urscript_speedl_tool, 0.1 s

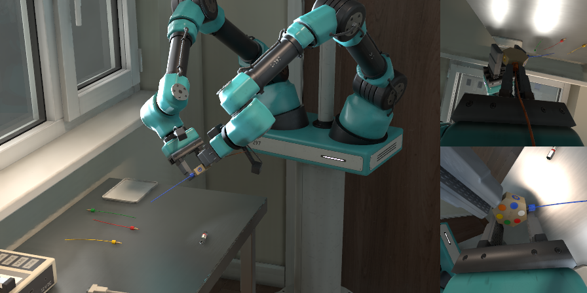R -74 714 1811, 54 77 -35, -80 33 -51, 44. L -48 666 1776, -63 65 42, -51 7 -86, 8. Camera 1611, -1 34 94, 100 2 0

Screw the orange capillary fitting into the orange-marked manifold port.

speedl(in_tool([0.000, 0.000, 0.000, 0.00, 0.00, 0.00]), a=5) # right
rq_move(161) # right
speedl(in_tool([0.003, -0.033, -0.002, -0.06, 0.03, 1.95]), a=5) # left
rq_move(254) # left
